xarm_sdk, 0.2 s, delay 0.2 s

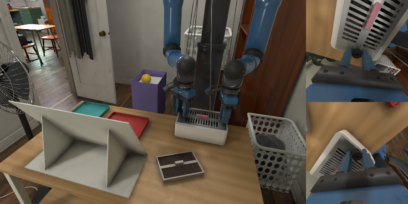R 396 -85 90, 0 0 -100, -60 -80 1, 34. L 396 100 90, 0 0 -100, -98 -18 0, 34. Base. Camera 1150 4 562, -83 -25 -49, -29 96 0
right.set_servo_cartesian([396.2, -84.8, 90.4, 179.7, 0.0, -36.9])
right.set_gripper_position(307)
left.set_servo_cartesian([396.1, 99.6, 90.3, -179.9, 0.0, -79.5])
left.set_gripper_position(303)
base.move(0.0, 0.0, 0.0)

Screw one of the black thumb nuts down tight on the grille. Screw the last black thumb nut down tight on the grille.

right.set_servo_cartesian([395.7, -84.4, 90.9, 180.1, 0.1, 6.9])
right.set_gripper_position(198)
left.set_servo_cartesian([396.4, 99.7, 90.8, -180.0, 0.0, -35.6])
left.set_gripper_position(195)
base.move(0.0, -0.1, 0.0)
